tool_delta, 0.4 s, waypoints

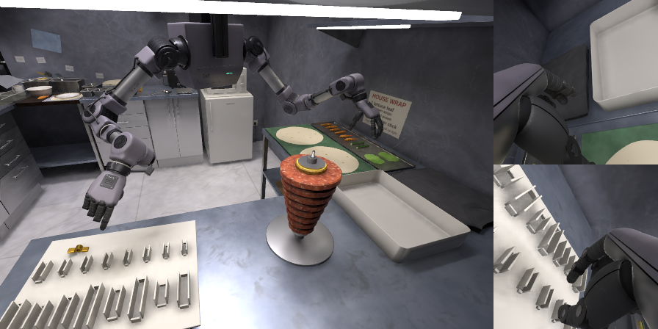R -402 466 486, -42 88 -20, 19 -13 -97, 16, tips 15 25 125, 22 68 125, 5 44 75, -11 40 66, -27 38 59. L 525 383 970, 0 100 0, -63 0 78, 96, tips 15 12 123, 26 -105 124, 5 -106 125, -16 -106 122, -40 -102 103. Base. Camera 590, 0 50 87, 100 -1 0

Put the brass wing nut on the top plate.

R441481606500485505499t500500500i501500500m500501499r500499499l500500499 L500500500500500500500
